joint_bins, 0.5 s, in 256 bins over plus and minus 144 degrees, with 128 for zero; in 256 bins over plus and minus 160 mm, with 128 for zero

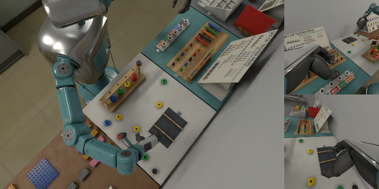R joints 86 60 -43 67 104 -92 -9, 556 -395 1033, -23 39 -89, 90 43 -4, 64, tips 15 8 124, 21 86 125, 4 87 125. L joints 112 67 -83 74 132 -83 -12, 520 342 1074, -32 -46 -83, -82 57 0, 38, tips 15 -20 125, 21 -73 126, 3 -74 126. Torso joints 219. Base. Camera 551 -474 1882, -8 29 -95, 96 30 1

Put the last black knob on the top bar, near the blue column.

127 126 125 120 114 138 125 110 128 133 128 128 121 128 128 122 128 128 128 128 128 128 128 128 102 128 128 128 128 128 128 128 128 128 128 128 128 128
